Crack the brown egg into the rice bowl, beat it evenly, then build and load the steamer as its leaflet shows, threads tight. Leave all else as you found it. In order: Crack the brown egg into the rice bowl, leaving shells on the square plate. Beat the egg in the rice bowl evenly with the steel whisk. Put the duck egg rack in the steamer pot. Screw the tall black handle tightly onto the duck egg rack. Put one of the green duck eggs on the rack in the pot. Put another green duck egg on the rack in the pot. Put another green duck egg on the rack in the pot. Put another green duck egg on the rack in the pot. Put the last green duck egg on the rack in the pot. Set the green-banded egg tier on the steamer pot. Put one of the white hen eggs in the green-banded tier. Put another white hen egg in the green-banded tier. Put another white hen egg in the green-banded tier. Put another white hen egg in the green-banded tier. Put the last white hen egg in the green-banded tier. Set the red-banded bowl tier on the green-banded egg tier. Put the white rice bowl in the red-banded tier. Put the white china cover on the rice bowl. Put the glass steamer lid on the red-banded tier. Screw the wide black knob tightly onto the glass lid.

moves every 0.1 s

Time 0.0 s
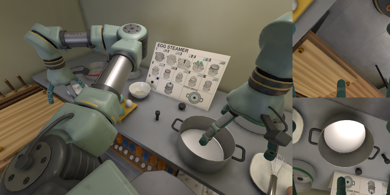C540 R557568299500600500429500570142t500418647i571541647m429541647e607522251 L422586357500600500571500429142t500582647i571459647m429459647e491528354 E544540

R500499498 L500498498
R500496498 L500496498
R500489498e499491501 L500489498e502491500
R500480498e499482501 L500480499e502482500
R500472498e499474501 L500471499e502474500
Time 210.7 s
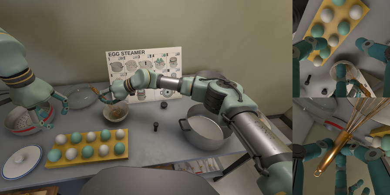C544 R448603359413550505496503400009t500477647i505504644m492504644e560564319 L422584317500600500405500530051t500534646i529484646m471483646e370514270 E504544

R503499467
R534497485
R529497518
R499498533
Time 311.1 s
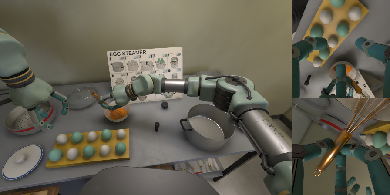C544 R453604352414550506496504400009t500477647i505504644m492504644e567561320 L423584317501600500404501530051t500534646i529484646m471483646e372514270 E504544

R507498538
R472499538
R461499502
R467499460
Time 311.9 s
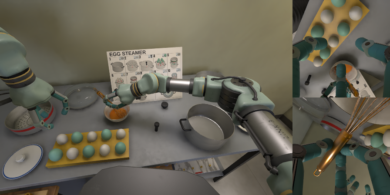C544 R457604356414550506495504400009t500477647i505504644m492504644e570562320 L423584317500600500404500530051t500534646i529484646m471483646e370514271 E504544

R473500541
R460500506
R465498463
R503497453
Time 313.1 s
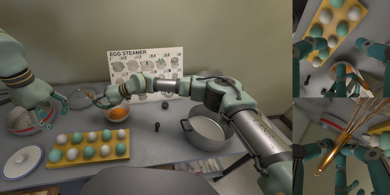C544 R448604352414550505496504400009t500477647i505504644m492504644e560562320 L423584317501600500404501529051t500534646i529484646m471483646e372514270 E504544

R552497510
R520499535
R479499545
R461500515
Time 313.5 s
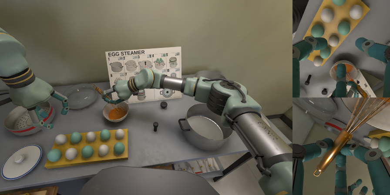C544 R452604363413550505496503400009t500477647i505504644m492504644e562565319 L422584317500600500405500530051t500534646i529484646m471483646e370514270 E504544

R461499470
R494498451
R541496469
R554497506
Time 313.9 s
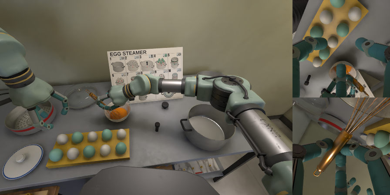C544 R450604352414550505496504400009t500477647i505504644m492504644e565561320 L423584317501600500404501529051t500534646i529484646m471483646e372514270 E504544

R524498533
R482499546
R462500519
R461499474
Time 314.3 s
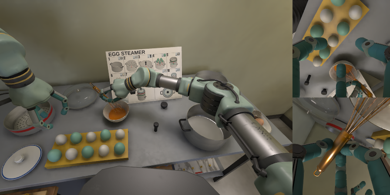C544 R449604362414550505496503400009t500477647i505504644m492504644e558566319 L422584317500600500404500530051t500534646i529484646m471483646e371514270 E504544

R490498451
R537496466
R554497502
R529498531
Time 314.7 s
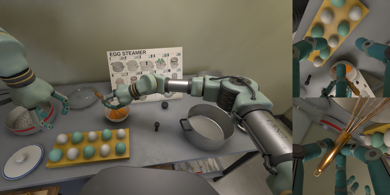C544 R457604355414550506495504400009t500477647i505504644m492504644e569561320 L423584317500600500404500530051t500534646i529484646m471483646e371514271 E504544

R486499546
R463500523
R460499478
R486498452
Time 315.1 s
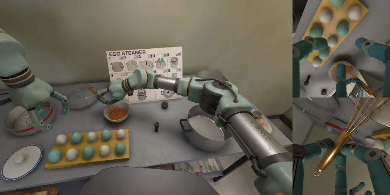C544 R448605361414550505496503400009t500477647i505504644m492504644e558565319 L422584317501600500404501530051t500534646i529484646m471483646e371514269 E504544

R532496463
R555497498
R532498529
R491499545
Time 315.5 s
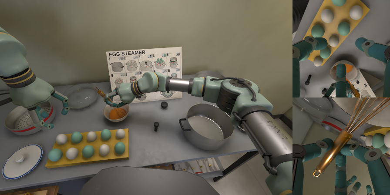C544 R456604358413550506496504400009t500477647i505504644m492504644e568563319 L423583317500600500405500530051t500534646i529483646m471483646e370514271 E504544

R465500526
R463499483
R482498460
R507496474
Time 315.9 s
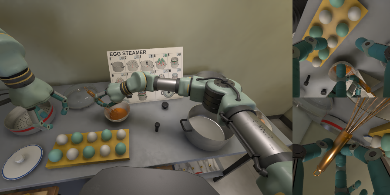C544 R447604355414550505496503400009t500477647i505504644m492504644e560563320 L423584317501600500404501529051t500534646i529484646m471483646e372514270 E504544

R523497500
R519498510
hold
R500499500
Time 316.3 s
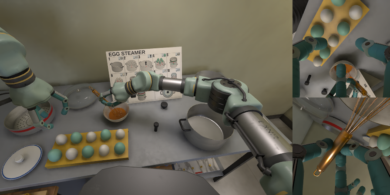C544 R451604357414550505496503400009t500477647i505504644m492504644e563563319 L422584317500600500405500530051t500534646i529484646m471483646e370514270 E504544

hold
R501498497
hold
hold
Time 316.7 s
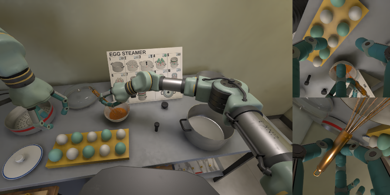C544 R452604357414550505496504400009t500477647i505504644m492504644e564563320 L423584317500600500404500530051t500534646i529484646m471483646e371514270 E504544

hold
hold
hold
hold
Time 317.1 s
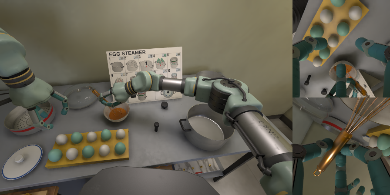C544 R451604357414550505496503400009t500477647i505504644m492504644e563563320 L423584317500600500404500530051t500534646i529484646m471483646e371514270 E504544

hold
hold
hold
hold
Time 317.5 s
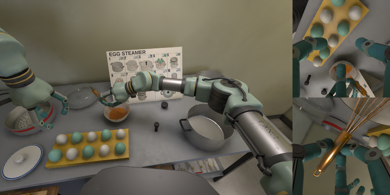C544 R451604357414550505496503400009t500477647i505504644m492504644e563563320 L423584317500600500404500530051t500534646i529484646m471483646e371514270 E504544

hold
hold
R498499512
R494499519
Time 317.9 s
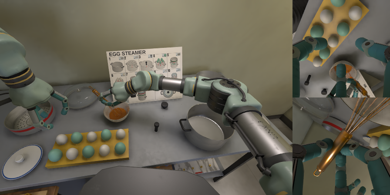C544 R451604359414550505496504400009t500477647i505504644m492504644e563564320 L423584317500600500404500530051t500534646i529484646m471483646e371514270 E504544

R483499498
R480499466
R511498463
R546497485
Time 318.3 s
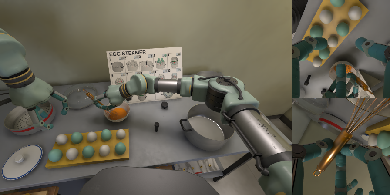C544 R447604352414550505496503400009t500477647i505504644m492504644e561562320 L423584317500600500404500530051t500534646i529484646m471483646e371514270 E504544

R543497519
R507498538
R472499538
R460500501
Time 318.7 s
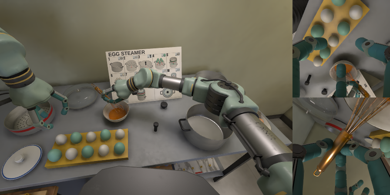C544 R451604363414550505496503400009t500477647i505504644m492504644e561565319 L422584317500600500404500530051t500534646i529484646m471483646e370514270 E504544

R467499460
R507497454
R550496479
R548497516
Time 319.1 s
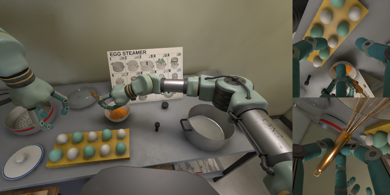C544 R455604353414550506496504400009t500477647i505504644m492504644e567561320 L423584317501600500404500530051t500534646i529484646m471483646e372514271 E504544

R512499538
R473500541
R460500506
R464498463
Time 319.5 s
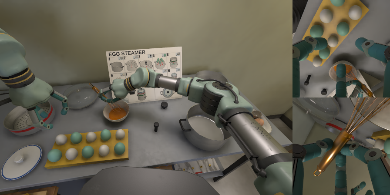C544 R448605361414550505496503400009t500477647i505504644m492504644e558566319 L422584317500600500404501530051t500534646i529484646m471483646e371514270 E504544

R503497452
R547496475
R550498513
R516499537
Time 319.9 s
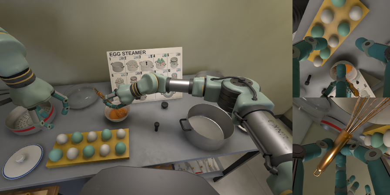C544 R457604356414550506495504400009t500477647i505504644m492504644e570562320 L423584317500600500404500530051t500534646i529484646m471483646e371514271 E504544

R476500543
R461499510
R463498466
R498497452
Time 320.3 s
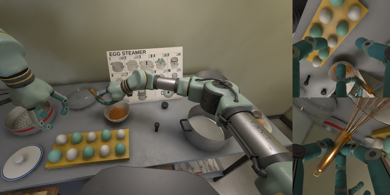C544 R447605359414550505496503400009t500477647i505504644m492504644e558564319 L423584317501600500404501530051t500534646i529484646m471483646e371514269 E504544

R544496472
R552497509
R520499535
R479500545
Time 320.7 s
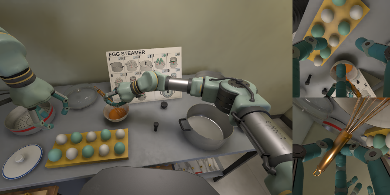C544 R455604360413550506496504400009t500477647i505504644m492504644e567563319 L422583317500600500405500530051t500534646i529483646m471483646e370514271 E504544

R461500515
R462499470
R494497451
R541496469
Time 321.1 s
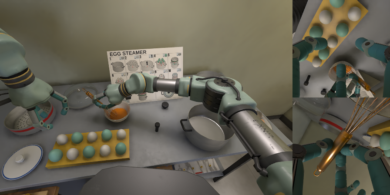C544 R447604352414550505496504400009t500477647i505504644m492504644e560562320 L423584317501600500404501529051t500534646i529484646m471483646e372514270 E504544

R553497506
R524499533
R482499546
R462500519
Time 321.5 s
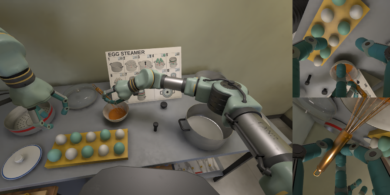C544 R452604363413550505496503400009t500477647i505504644m492504644e562565319 L422584317500600500405500530051t500534646i529484646m471483646e370514270 E504544

R461499474
R490498451
R537496466
R554497502
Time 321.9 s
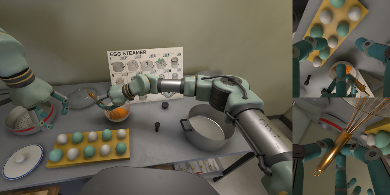C544 R453604352414550506496504400009t500477647i505504644m492504644e564561320 L423584317501600500404501530051t500534646i529484646m471483646e372514271 E504544

R529498531
R486499546
R463500523
R460499478
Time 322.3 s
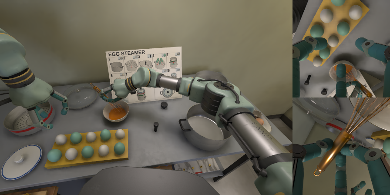C544 R451604364413550505496503400009t500477647i505504644m492504644e558566319 L422584317500600500404500530051t500534646i529484646m471483646e370514270 E504544

R486498452
R532496463
R555497498
R532498529
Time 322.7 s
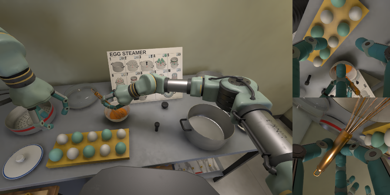C544 R455604353414550506495504400009t500477647i505504644m492504644e569561320 L423584317500600500404500530051t500534646i529484646m471483646e372514271 E504544

R490499545
R465500526
R463499483
R482498460
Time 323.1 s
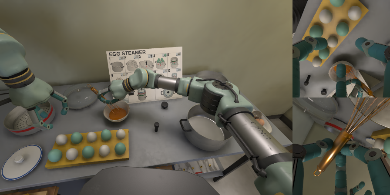C544 R447604359414550505496503400009t500477647i505504644m492504644e559565319 L423584317501600500404501530051t500534646i529484646m471483646e372514269 E504544

R507496474
R523497500
R520498510
hold
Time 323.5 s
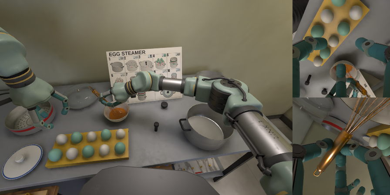C544 R451604357414550506496504400009t500477647i505504644m492504644e563563320 L423584317500600500404500530051t500534646i529484646m471483646e371514271 E504544

hold
hold
R500498497
hold
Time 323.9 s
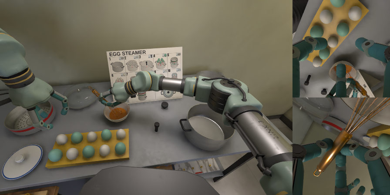C544 R451604357414550505496503400009t500477647i505504644m492504644e564563320 L423584317500600500404500530051t500534646i529484646m471483646e371514270 E504544

hold
hold
R500499498
hold
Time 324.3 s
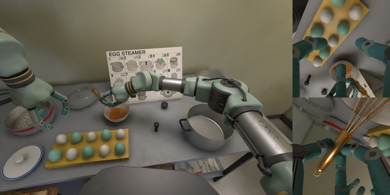C544 R451604357414550505496503400009t500477647i505504644m492504644e563563320 L423584317500600500404500530051t500534646i529484646m471483646e371514270 E504544

hold
hold
hold
hold
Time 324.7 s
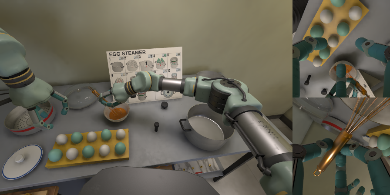C544 R451604357414550505496503400009t500477647i505504644m492504644e563563320 L423584317500600500404500530051t500534646i529484646m471483646e371514270 E504544

hold
R501498499
hold
hold
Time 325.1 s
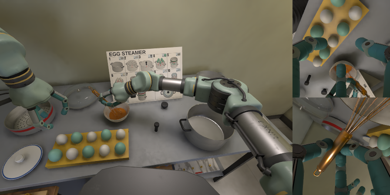C544 R451604357414550505496503400009t500477647i505504644m492504644e563563320 L423584317500600500404500530051t500534646i529484646m471483646e371514270 E504544

hold
hold
hold
hold
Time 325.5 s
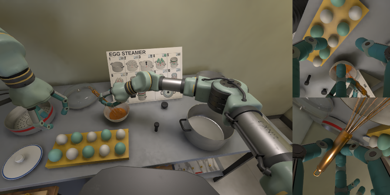C544 R451604357414550505496503400009t500477647i505504644m492504644e563563320 L423584317500600500404500530051t500534646i529484646m471483646e371514270 E504544

hold
R499498512
R495498519
R484498498
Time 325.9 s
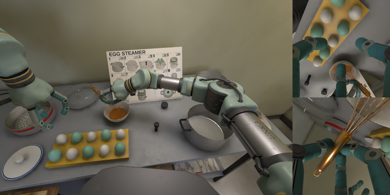C544 R450604362414550505496503400009t500477647i505504644m492504644e561564320 L423584317500600500404500530051t500534646i529484646m471483646e371514270 E504544

R480499466
R511498462
R546498485
R543498519
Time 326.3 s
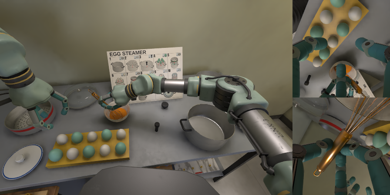C544 R456604353414550506496504400009t500477647i505504644m492504644e567561320 L423584317501600500404501530051t500534646i529484646m471483646e372514271 E504544

R507498539
R472499538
R460499501
R467499460
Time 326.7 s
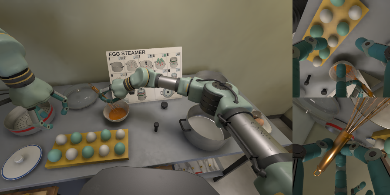C544 R448604361414550505496503400009t500477647i505504644m492504644e558565319 L422584317500600500404501530051t500534646i529484646m471483646e371514270 E504544

R507497454
R550496479
R548497516
R512499538
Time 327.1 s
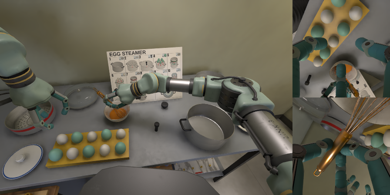C544 R457604356414550506495504400009t500477647i505504644m492504644e570562320 L423584317500600500404500530051t500534646i529484646m471483646e370514271 E504544

R473500541
R460500506
R464498463
R503497452
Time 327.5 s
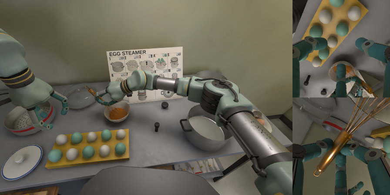C544 R447605359414550505496503400009t500477647i505504644m492504644e558564319 L423584317501600500404501530051t500534646i529484646m471483646e371514269 E504544

R547496475
R550498513
R516499537
R476500543
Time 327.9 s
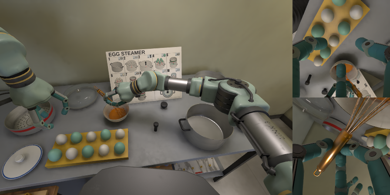C544 R455604360413550505496504400009t500477647i505504644m492504644e567563319 L422583317500600500405500530051t500534646i529483646m471483646e369514271 E504544

R460499510
R462498466
R498497452
R545496472
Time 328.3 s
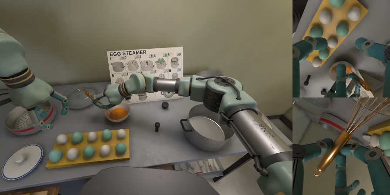C544 R448604352414550505496504400009t500477647i505504644m492504644e560562320 L423584317501600500404501529051t500534646i529484646m471483646e372514270 E504544

R553498510
R521499535
R479500545
R461499514
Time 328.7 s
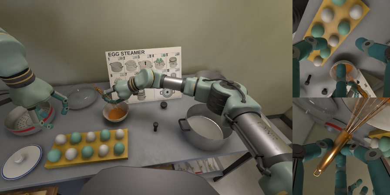C544 R451604363413550505496503400009t500477647i505504644m492504644e562565319 L422584317500600500405500530051t500534646i529484646m471483646e370514270 E504544

R461499470
R494497451
R541496469
R554497506
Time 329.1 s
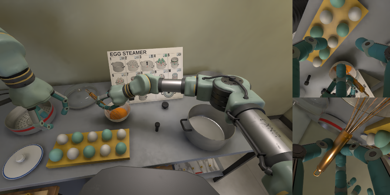C544 R454604352414550506496504400009t500477647i505504644m492504644e565561320 L423584317501600500404501530051t500534646i529484646m471483646e372514271 E504544

R525499533
R482499546
R461500519
R460499474
